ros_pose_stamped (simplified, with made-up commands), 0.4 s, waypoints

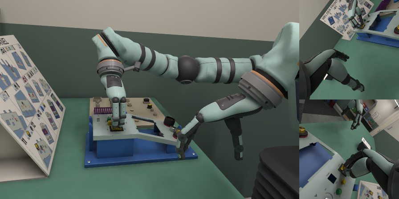R 659 -50 79, 1 1 -100, -13 99 1, 4, tips 13 30 104, 20 47 105, 5 47 104. L 502 134 104, 0 -1 -100, -99 15 0, 81, tips 13 10 103, 17 -88 105, 3 -88 105. Base. Camera 661 447 294, -15 -94 -29, -99 13 7
right_pose: {position: {x: 0.6594, y: -0.0500, z: 0.0790}, orientation: {x: -0.063, y: 0.998, z: 0.003, w: 0.004}}
right_gripper: {position: 0.0043}
right_thumb: {thumb_x: 0.0127, thumb_y: 0.0299, thumb_z: 0.1044}
right_index: {index_x: 0.0197, index_y: 0.0466, index_z: 0.1046}
right_middle: {middle_x: 0.0050, middle_y: 0.0469, middle_z: 0.1043}
left_pose: {position: {x: 0.5024, y: 0.1335, z: 0.1037}, orientation: {x: 0.652, y: -0.758, z: 0.003, w: 0.000}}
left_gripper: {position: 0.0806}
left_thumb: {thumb_x: 0.0128, thumb_y: 0.0096, thumb_z: 0.1032}
left_index: {index_x: 0.0172, index_y: -0.0881, index_z: 0.1046}
left_middle: {middle_x: 0.0032, middle_y: -0.0882, middle_z: 0.1050}
base: {forward: 0.0000, left: 0.0000, turn_left: 0.000}

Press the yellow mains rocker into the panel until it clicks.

right_pose: {position: {x: 0.6599, y: -0.0511, z: 0.0676}, orientation: {x: -0.065, y: 0.998, z: 0.000, w: 0.002}}
right_gripper: {position: 0.0064}
right_thumb: {thumb_x: 0.0125, thumb_y: 0.0314, thumb_z: 0.1047}
right_index: {index_x: 0.0206, index_y: 0.0502, index_z: 0.1063}
right_middle: {middle_x: 0.0055, middle_y: 0.0507, middle_z: 0.1063}
left_pose: {position: {x: 0.5031, y: 0.1331, z: 0.1036}, orientation: {x: 0.652, y: -0.758, z: 0.003, w: 0.000}}
left_thumb: {thumb_x: 0.0126, thumb_y: 0.0104, thumb_z: 0.1031}
left_index: {index_x: 0.0173, index_y: -0.0881, index_z: 0.1046}
left_middle: {middle_x: 0.0033, middle_y: -0.0883, middle_z: 0.1049}
